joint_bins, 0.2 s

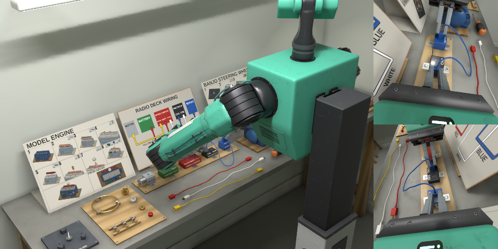R joints 49 40 -78 70 -58 51 -91, 610 -178 65, -1 76 -65, 100 1 0, 12. L joints 46 19 -74 67 -81 43 -68, 608 -40 51, 1 -75 -66, -100 -2 0, 12. Torso joints 859. Base. Camera -846 1154 1202, 70 -53 -48, -61 -79 -3

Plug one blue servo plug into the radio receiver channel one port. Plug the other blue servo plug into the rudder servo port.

128 127 129 126 129 130 127 64 128 128 129 127 130 129 127 64 128 128 128 128
